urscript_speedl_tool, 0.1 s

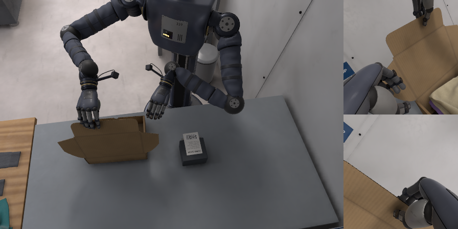R -269 859 437, 7 80 -60, 10 -60 -79, 0, tips 16 40 124, 23 53 125, 4 52 126, -12 54 122, -26 57 109. L -70 973 555, -31 83 -47, 20 54 82, 23, tips 15 -28 125, 21 -66 125, 4 -66 125, -13 -66 121, -27 -68 109. Base. Camera 1196, 2 87 49, 100 -3 0

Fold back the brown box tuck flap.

speedl(in_tool([0.000, -0.018, -0.003, -0.20, 0.00, 0.00]), a=5) # right
rq_move(255) # right
set_thumb([0.004, -0.011, 0.006]) # right
set_index([0.000, 0.000, 0.000]) # right
set_middle([0.000, 0.000, 0.000]) # right
set_ring([0.000, 0.000, 0.000]) # right
set_little([0.000, 0.000, 0.000]) # right
speedl(in_tool([0.000, 0.000, 0.000, 0.00, 0.00, 0.00]), a=5) # left
rq_move(194) # left
set_thumb([0.000, 0.000, 0.000]) # left
set_index([0.000, 0.000, 0.000]) # left
set_middle([0.000, 0.000, 0.000]) # left
set_ring([0.000, 0.000, 0.000]) # left
set_little([0.000, 0.000, 0.000]) # left
set_base([0.000, 0.000, 0.00])
